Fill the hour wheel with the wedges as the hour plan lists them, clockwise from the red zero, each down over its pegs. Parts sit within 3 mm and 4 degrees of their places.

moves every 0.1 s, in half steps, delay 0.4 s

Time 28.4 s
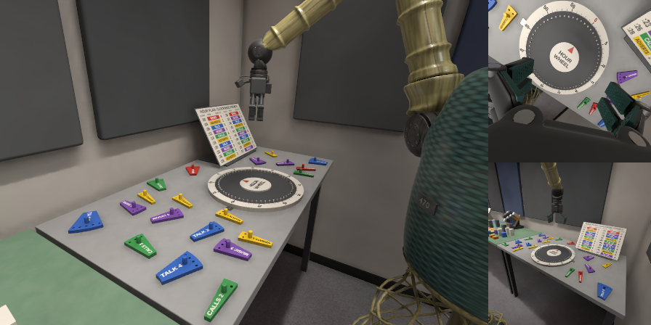C520 R516541480500600501507499600112e612416455

hold
B501500495
B502500482
R501500502 B504500464
B507500449
R503500503 B508500440
R501500501 B508500436
B508500437
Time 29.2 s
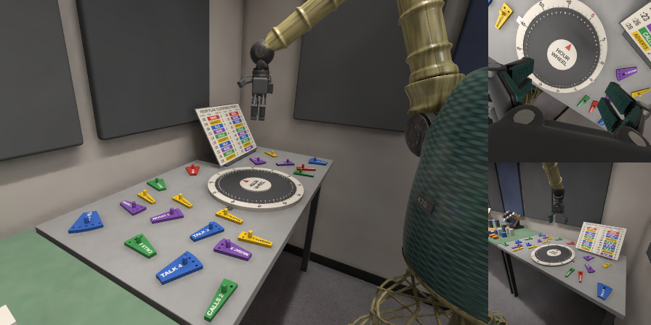C520 R520541484500600501511499599112e614416456

B508500444
B506500456
R497500498 B504500471
R498498496
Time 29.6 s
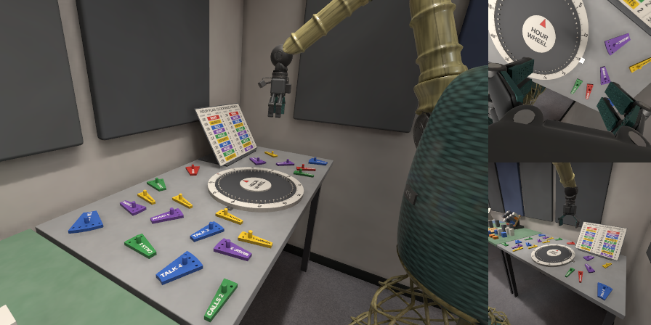C520 R542541508500600501529499596112e628416462

R496498495
hold
hold
hold
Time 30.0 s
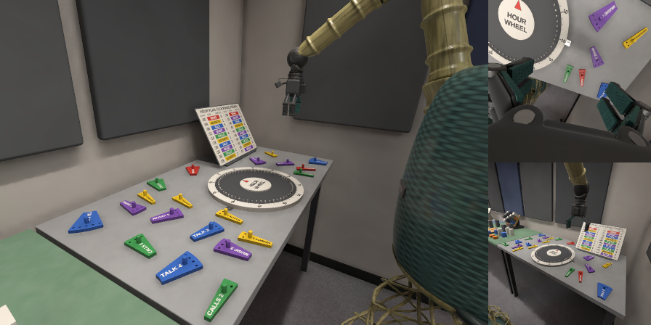C520 R558541520500600500540500592112e641416465

R495508497500500500460
R483520493500500500460
R458540485501502503460
R430558477501502505460
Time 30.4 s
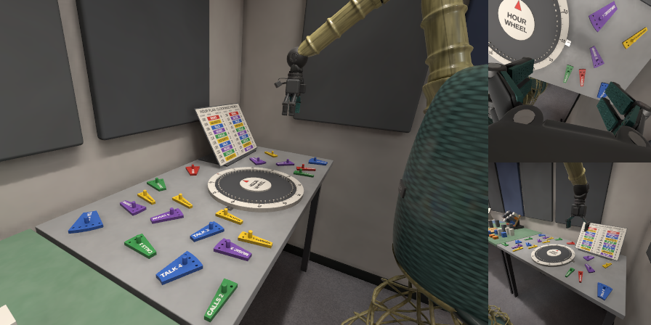C520 R558541520500600501540499592112e640416465

R404566469503502506460
R389568467505502508474
R380568467504502509500
R378568470502502508500
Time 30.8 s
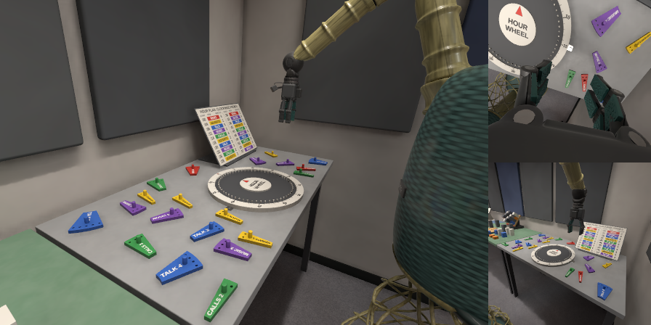C520 R551547517499600501540500592063e635417466

R375568475502504508500
R373570479504504509500
R371570482506502510500
R372568490504502509500
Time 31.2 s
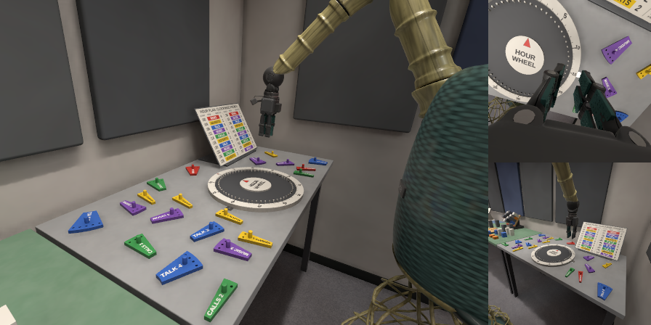C520 R530560511495600503541499591028e612423468

R372568497503502511500
R374566505503502511500
R375554512504504509500
R374538517506504510500
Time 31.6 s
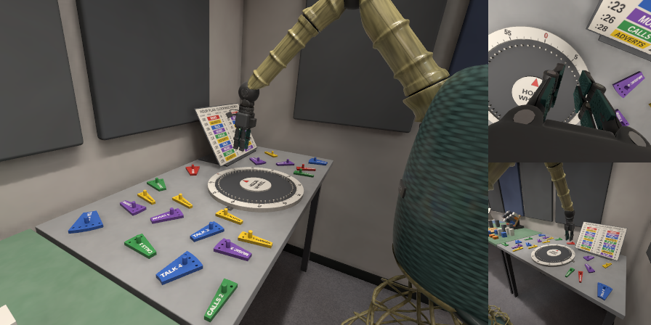C520 R502576507490599506543499590028e587436467

R375522524506502510500
R381512532504502509500
R398512535504502509500
R420518534505502508500
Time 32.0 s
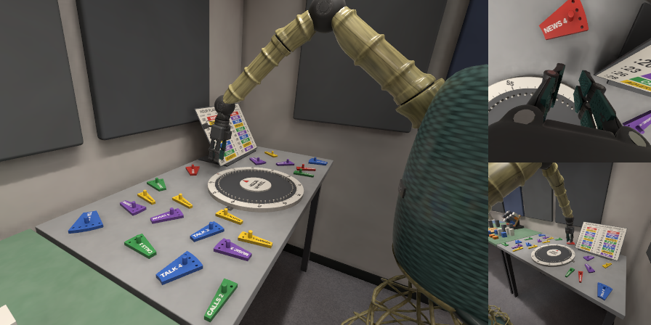C520 R471591508484598508546500589028e566453468

R449514523
R474506513
hold
R499498502501500503500
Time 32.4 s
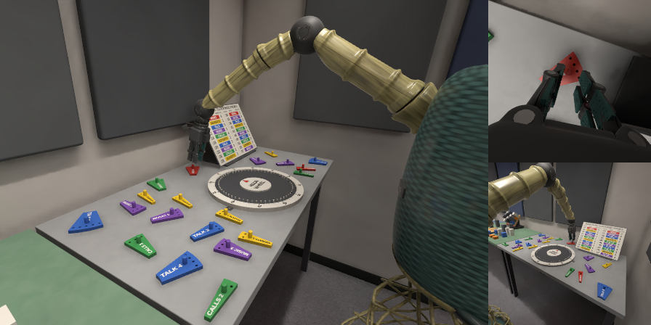C520 R448595514479597511547500588028e553471468

hold
hold
R505504496500498500500
R510508492500496500500
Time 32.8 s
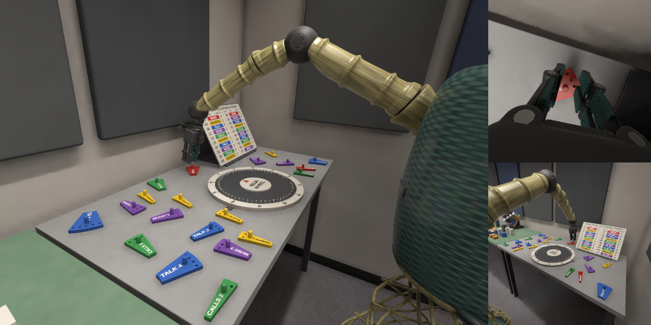C520 R442596516478597512547500588028e549478469

R508514491
R506518494501498503500
R503520495
R501514498500498500500
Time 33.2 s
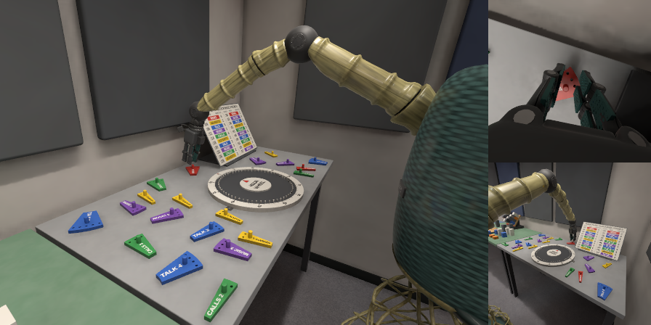C520 R443597516477597512546500589028e549478470

hold
R500500500
R500498500500500500472
hold
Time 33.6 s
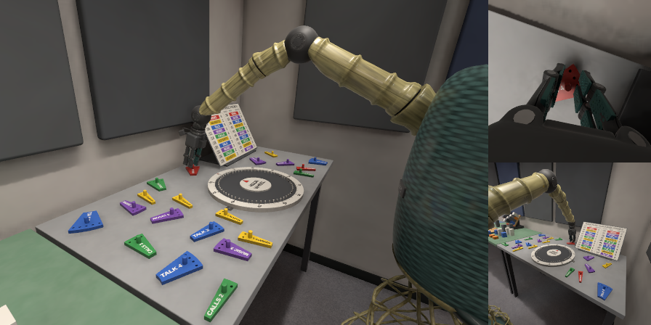C520 R444600515476596512545500589028e549478470

hold
hold
hold
hold
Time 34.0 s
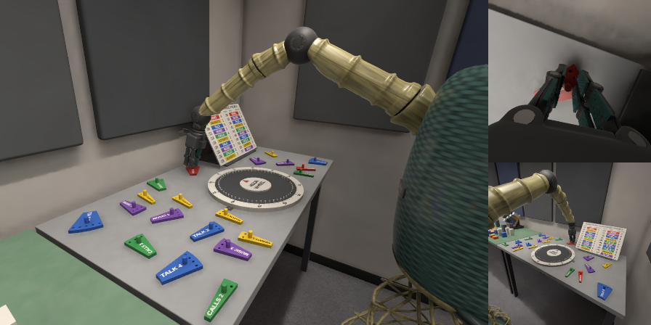C520 R444601515476596512545500590022e549478470

R501488498
R501472498
R501446498
R508430495500498500500
R526438487500490500500
R548462477500482500500
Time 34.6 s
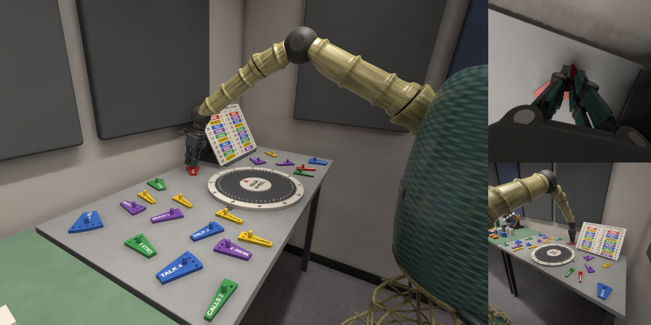C520 R444601515476596512545500590011e549478470

R572484468498472499500
R592494461498464499500e575440542
R602498456498460499500e582442546
R606498453498458499500e583448544
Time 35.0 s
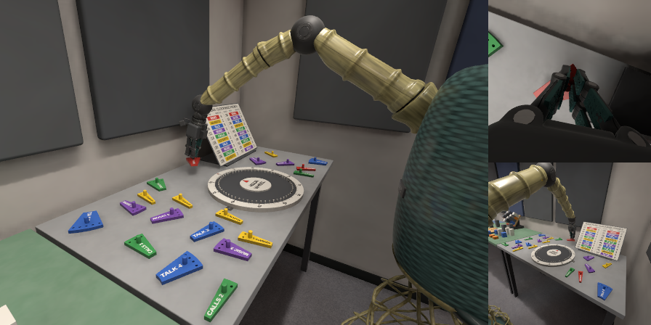C520 R447588514476596511542500591011e555469469

R603498451499460497500e581454543
R600500457499462497500e577464543
R583504465498468499500
R561512475498476499500
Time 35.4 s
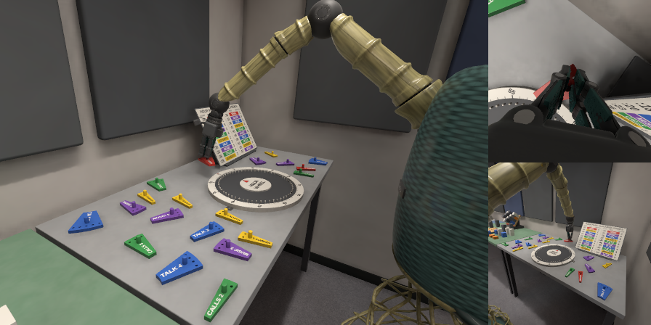C520 R465586506473596505518500598011e570455476

R534524485
R513532494500496500500
R504526498500498500500
R503516499
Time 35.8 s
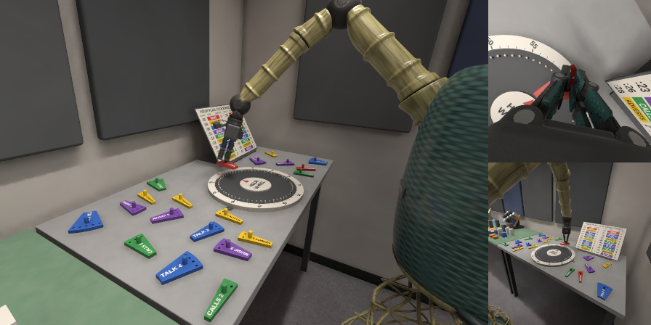C520 R486586497473596498490500600011e586447484

hold
hold
hold
hold
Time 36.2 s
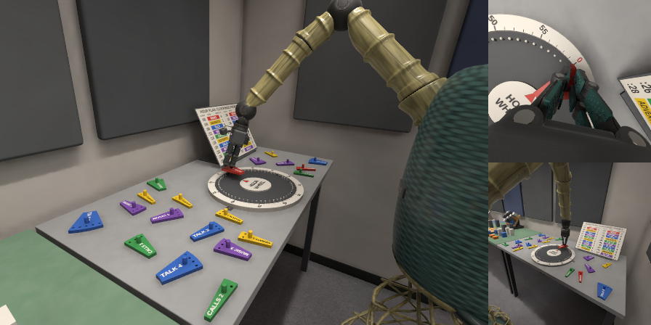C520 R491592495474596496484500599011e587448487

R500500500
R501502503500498500500
R501506505
R501508505500498500500
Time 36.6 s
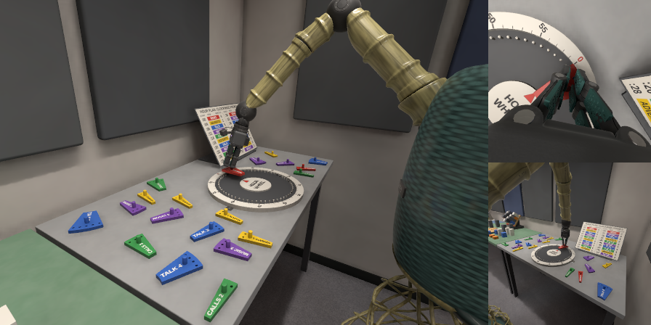C520 R491593495474596496484500599011e586449487

R501508503
R500506500
R500508500
R500508500
R500508500
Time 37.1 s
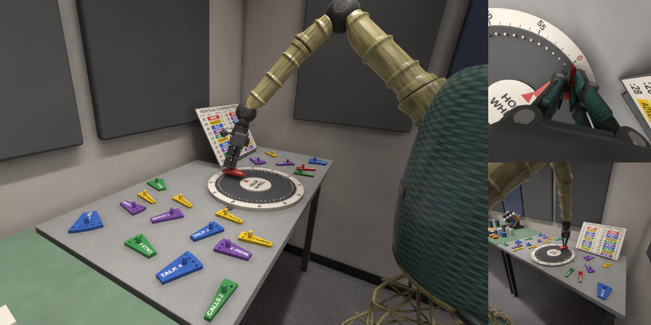C520 R491594496474596495483500599011e586450489

R501508498
R503508499
R502510501
R500508500
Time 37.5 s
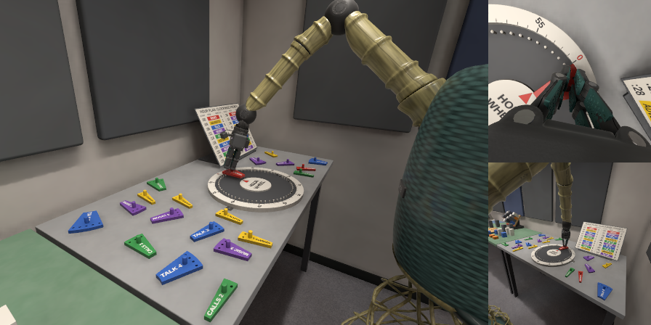C520 R491596496474596495483500598011e585451489

R500504500
hold
hold
R500502500500500500510
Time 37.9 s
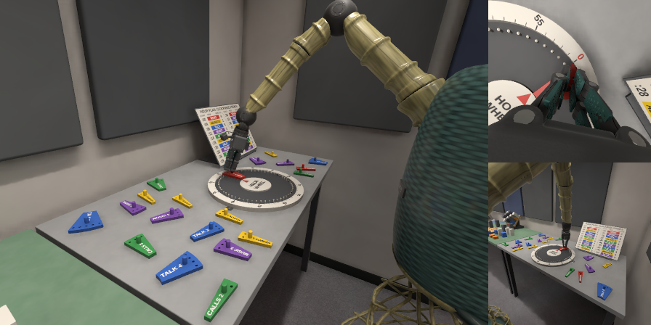C520 R491598496474596495483500598011e585452490

R500502500500500500508
hold
hold
R501494498
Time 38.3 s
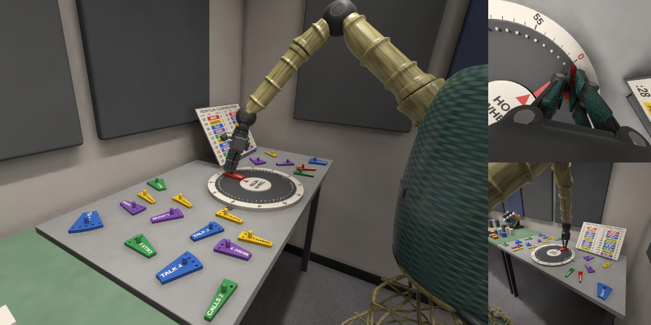C520 R491599496474596495483500598011e584452489

R501488498
R498478499
R496464495
R489460484501502498509
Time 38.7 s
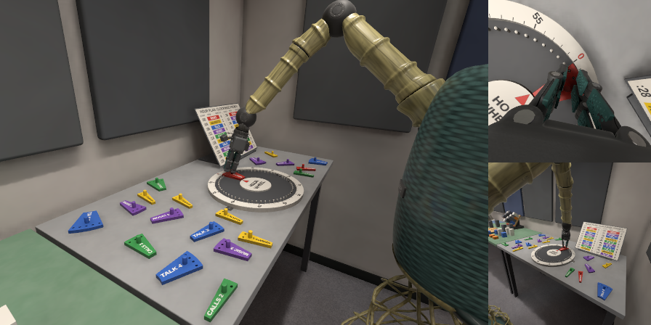C520 R491599496474596495483500598019e584453489

R475470467500504496500
R455484446502506492500
R435494425502508489500
R424498409501510487500
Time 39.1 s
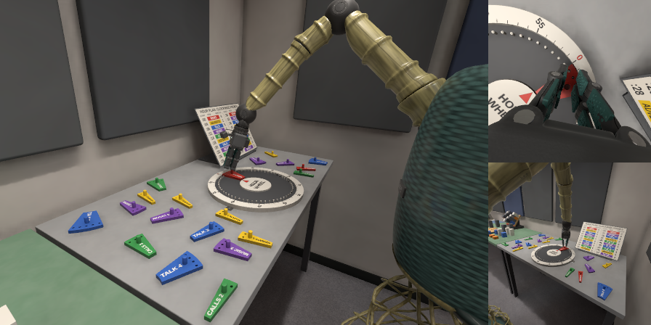C520 R491594496474596495483500599019e586450488

R421500402501512487500
R420502400503512488500
R419500401503512488500
R419502401501512487500
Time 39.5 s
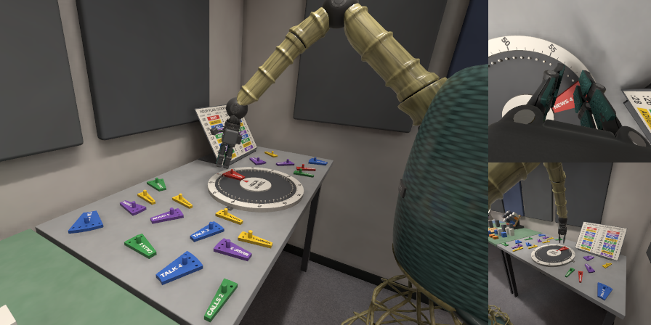C520 R482590485479598497487500599028e577448476

R419506401498510487500
R425514407500510488500
R436524423501508491500
R455526443499506495500
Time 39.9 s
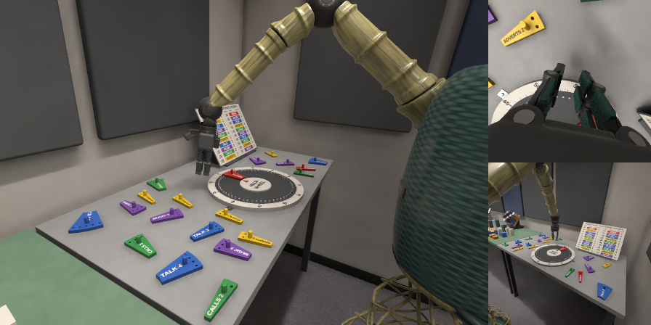C520 R464590463489599500497499600028e560453454

R474520469499504497500
R491510488
hold
R500498500
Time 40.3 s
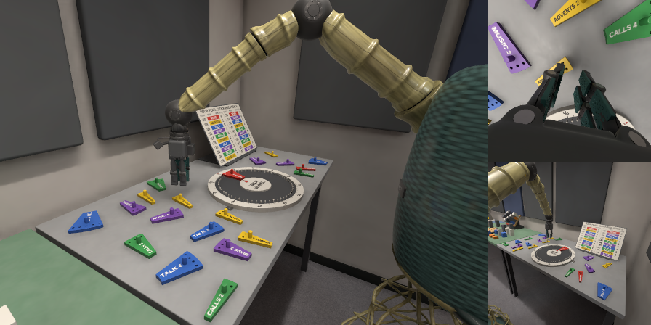C520 R448593443499600501504499600028e546465438

hold
R501500503
hold
hold
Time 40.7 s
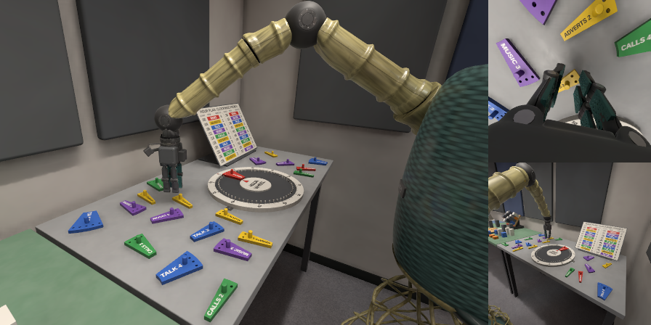C520 R444596438500600501506499600028e542470435

R506504501
R513510501
R513520501
R512528500498500499500
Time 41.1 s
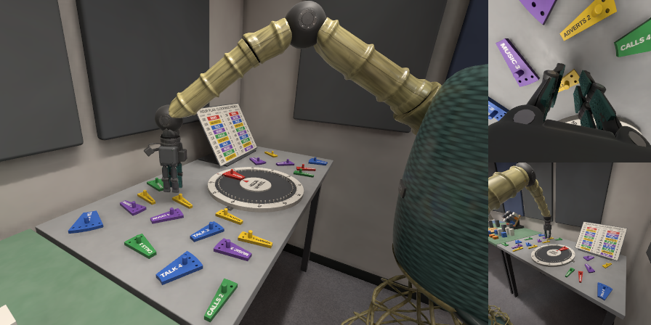C520 R444596439500600500506500600028e543470435

R507528500
R503520499
R501510498
hold
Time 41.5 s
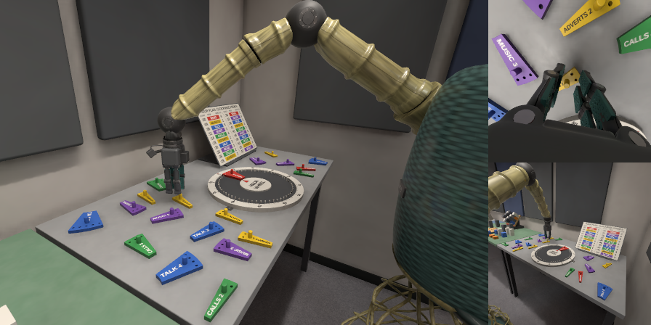C520 R446597439500600500506500600028e543469436

hold
R500500500500500500472
hold
hold
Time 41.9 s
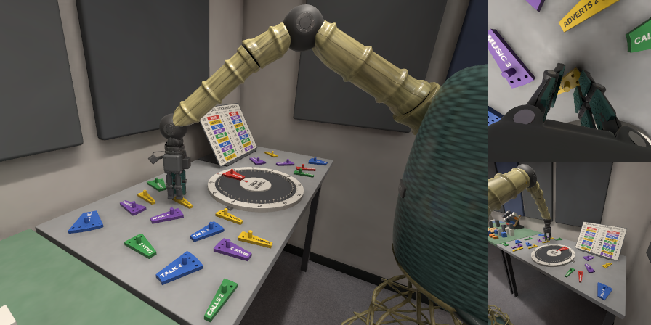C520 R447603439500600500506500600028e542472436

hold
hold
hold
R500488500
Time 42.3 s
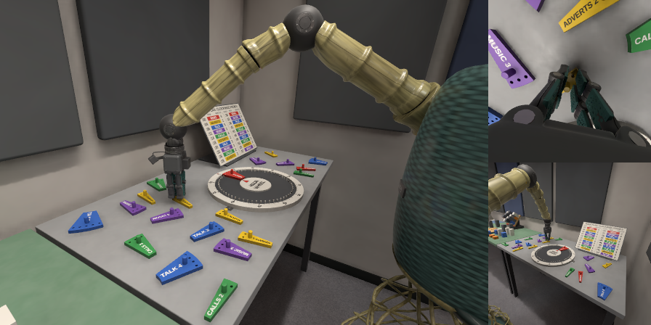C520 R447603439500600500506500600011e542472436

R500472500
R502446501
R506430506
R519440523500502500500
R535464544500504500500
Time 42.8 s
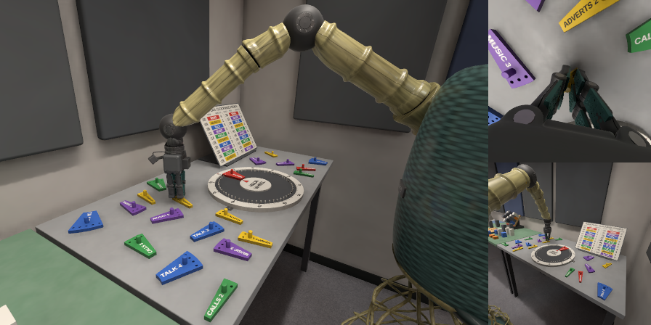C520 R447603439500600500506500600011e542471436

R555484569500508500500
R568494586500510500500
R576498596500512500500
R578500597499512497500
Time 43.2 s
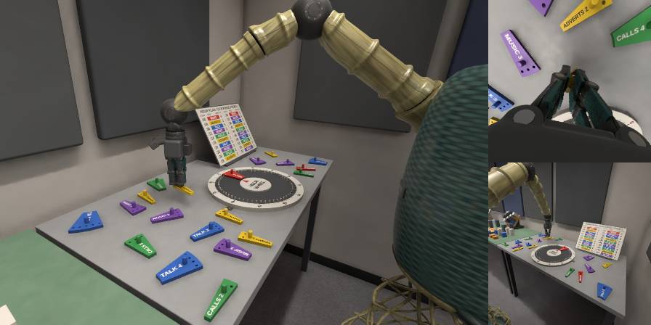C520 R449590441500600500506500600011e547463437

R577500598501510498500e544474563
R577500598501510498500e547476562
R578498599501510498500e546478555
R577498598500512500500
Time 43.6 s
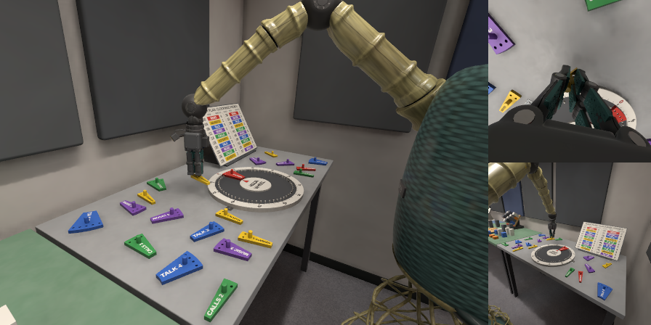C520 R463588459499600500514500599011e556455447

R576500596500512500500
R574500592501510498500
R559506574501508498500
R541512552501506498500
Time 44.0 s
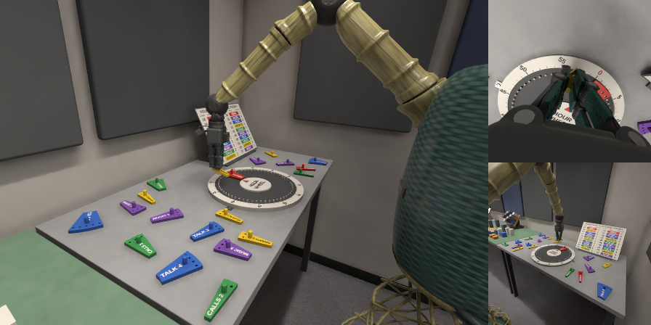C520 R480588481500600500521500598011e566449460

R523524528
R509532512
R502528504
R500518500
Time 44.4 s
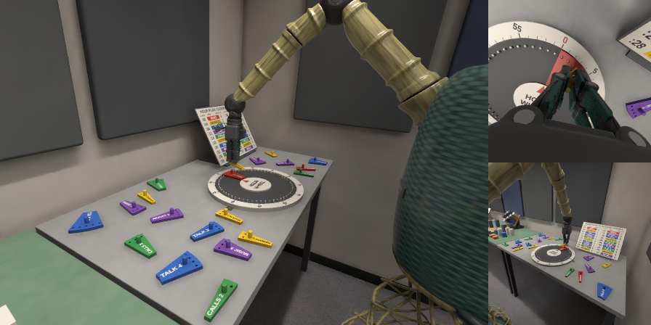C520 R494588499500600499528501596011e576447472

hold
hold
hold
hold
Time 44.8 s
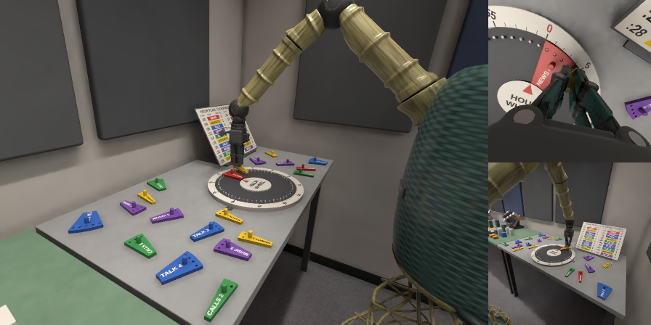C520 R499594505500600500530500595011e575450475

hold
R498500496
R499502497
R502506497
R502508497
R501508498
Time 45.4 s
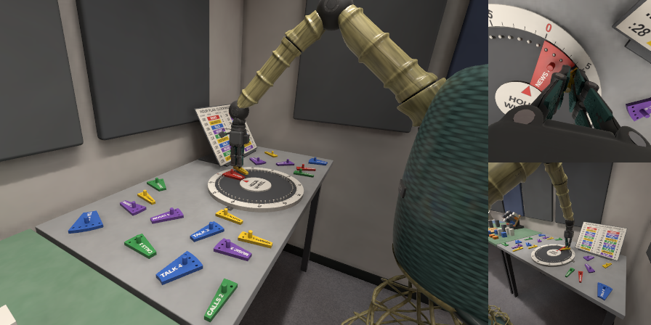C520 R499595505500600500530500595011e574450475

R498508499
R498510499
R498510499500502500500
R498508499
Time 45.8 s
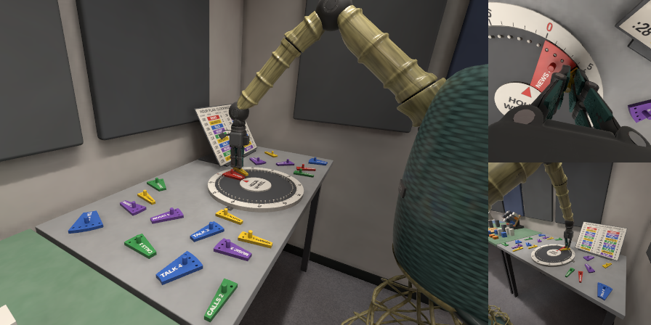C520 R499597504500600500530500595011e574450475

R500506500
R501504498
R501502498
hold
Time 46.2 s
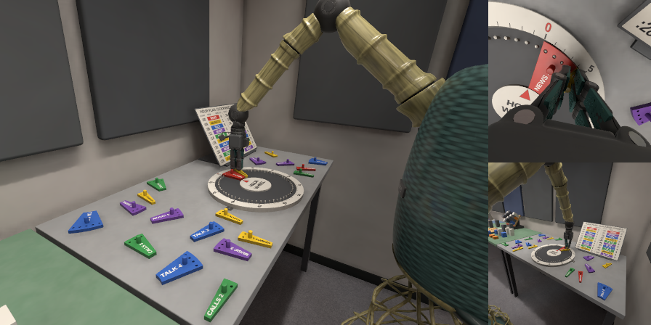C520 R498599504500600500531500595011e573452475

R500500500
hold
R500500500500500500510
R500500500500500500508
hold
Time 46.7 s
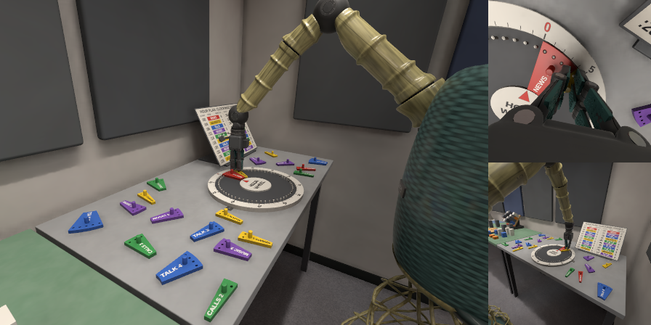C520 R498600504500600500531500595011e572452475

hold
R501498498
R501490498
R500480500
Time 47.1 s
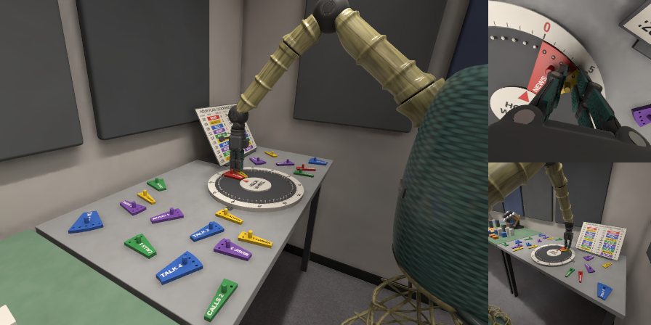C520 R498600504500600500531500595019e572453475

R502464501
R507452504500500500509
R527458513500496500500
R551474528500492500500
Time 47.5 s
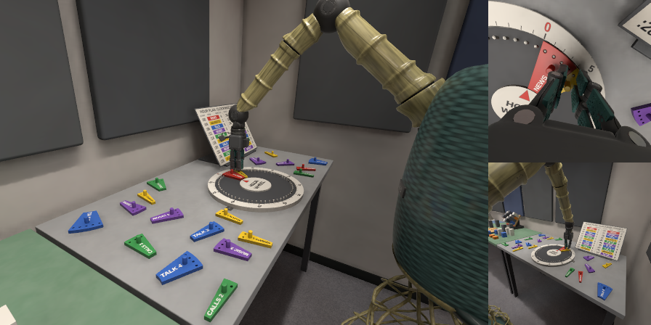C520 R498599504500600500531500595019e572452475

R578490546500488500500
R598498558500486500500
R606500560500484500500
R610500562500482500500
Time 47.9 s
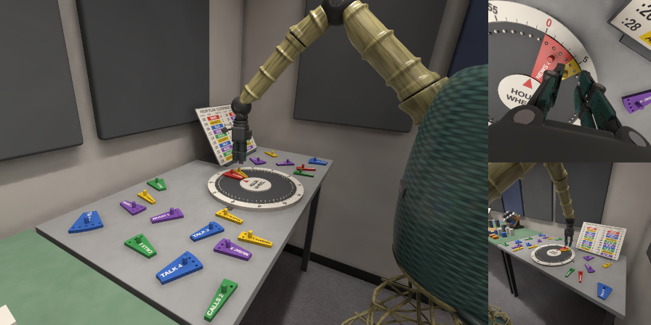C520 R501591505500600500530500595028e578447475

R611500563500484500500
R613500564501484498500
R613500564501484498500
R613498564501484498500
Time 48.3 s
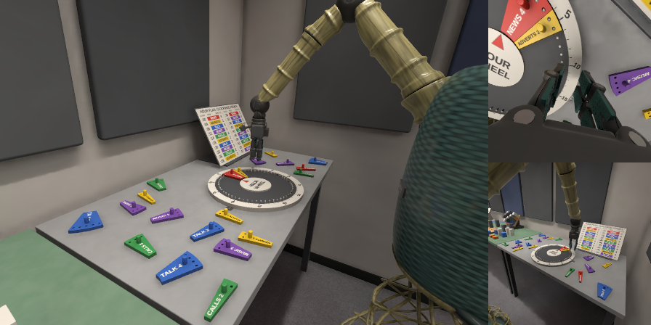C520 R524590519500600500518500598028e593442484

R613498564501484498500
R613500564501482498500
R611500563501482498500e601506534
R611500563501484498500
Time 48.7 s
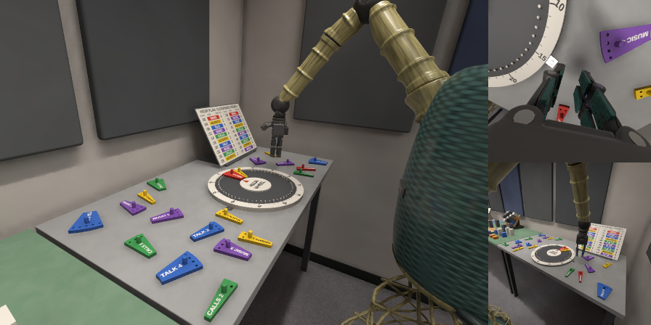C520 R549590533499600500506501600028e613440495

R611502563503484499500
R607508563503484499500
R593520555501486498500
R576528545501490498500e541520522
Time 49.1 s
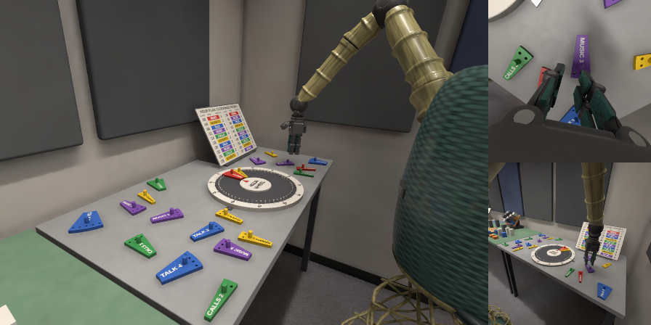C520 R573590547499600499493500600028e635440503

R548524528501494498500e507508511
R522512513501496498500e486500501
R507504504
R501498498
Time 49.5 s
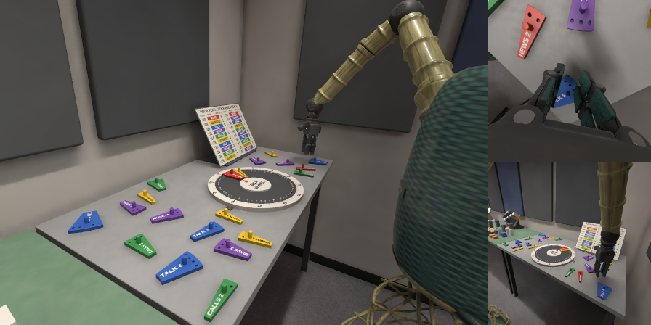C520 R595593559499600500481500598028e654444509

hold
hold
R507506504
R511510504
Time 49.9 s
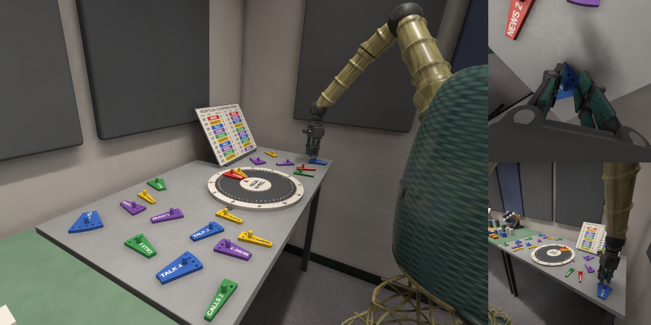C520 R600597563500600500479500598028e655446511

R512518503
R511524502
R506524501
R504516500
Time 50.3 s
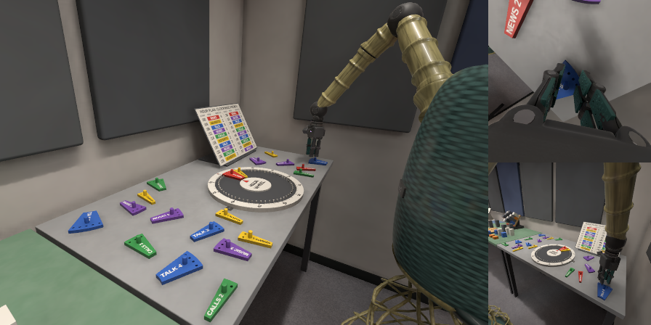C520 R601597563500600500479500598028e655446511

R502506497
R501500498
hold
R500500500500502500472
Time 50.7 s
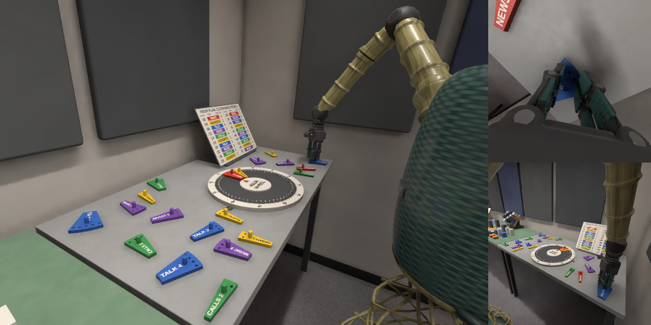C520 R603602564500600500479500598028e655448513

hold
R499498497
hold
hold
